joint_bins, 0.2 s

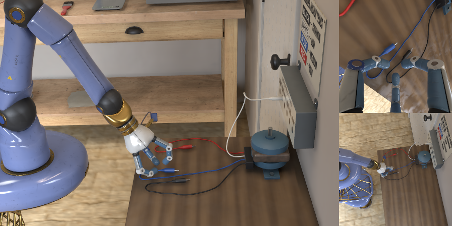R joints 34 14 28 142 37 -6 17, 468 -46 42, 51 -3 -86, 37 -89 25, 28, tips 0 -22 132, 19 11 133, -19 12 132. Torso joints 472. Base. Camera 592 -1232 885, -6 87 -49, 100 4 -6

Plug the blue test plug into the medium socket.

129 128 129 128 127 127 129 51 128 128 128 128 128 128 128 128 128 128 128 128 128
